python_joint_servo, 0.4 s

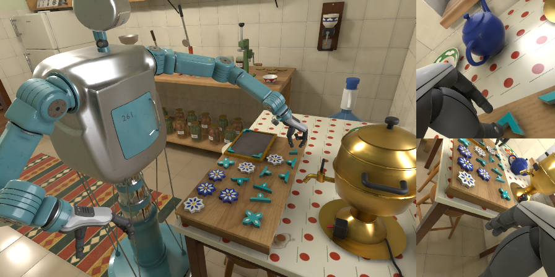R joints -16 43 34 126 82 -91 -45, 307 -369 196, 0 0 -100, 57 82 0, 96, tips 15 -12 123, 21 106 124, 4 106 125. L joints 78 44 -96 62 53 -42 59, 634 392 109, 0 0 -100, -94 -33 0, 9, tips 15 -30 125, 16 -64 126, 6 -43 74. Torso joints 340. Base. Camera 750 -607 694, -42 77 -48, 89 45 -8
right.servo_j([-0.272, 0.743, 0.593, 2.190, 1.428, -1.584, -0.781])
right.gripper.move(0.096)
right.move_thumb(0.015, -0.012, 0.123)
right.move_index(0.021, 0.106, 0.124)
right.move_middle(0.004, 0.106, 0.125)
left.servo_j([1.353, 0.772, -1.675, 1.090, 0.921, -0.739, 1.030])
left.gripper.move(0.009)
left.move_thumb(0.015, -0.030, 0.125)
left.move_index(0.016, -0.064, 0.126)
left.move_middle(0.006, -0.043, 0.074)
torso.move(0.340)
base.move(0.000, 0.000, 0.000)

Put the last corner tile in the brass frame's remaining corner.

left.servo_j([1.312, 0.740, -1.671, 1.029, 0.909, -0.697, 1.032])
left.move_index(0.015, -0.064, 0.126)
